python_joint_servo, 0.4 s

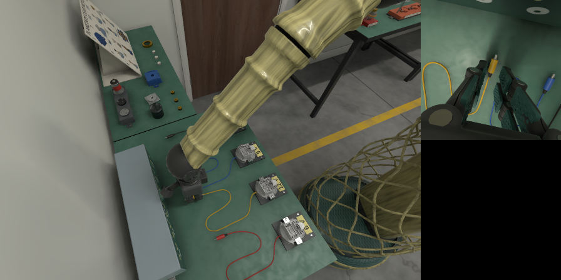R joints 108 -15 10 66 -7 -43 8, 881 52 47, -1 0 -100, 26 -97 0, 23. Torso joints 737. Camera 821 284 720, 0 -55 -84, -100 3 -2
arm.servo_j([1.891, -0.266, 0.174, 1.144, -0.120, -0.745, 0.132])
arm.gripper.move(0.023)
torso.move(0.737)

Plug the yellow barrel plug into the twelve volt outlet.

arm.servo_j([1.849, -0.270, 0.161, 1.124, -0.124, -0.719, 0.134])
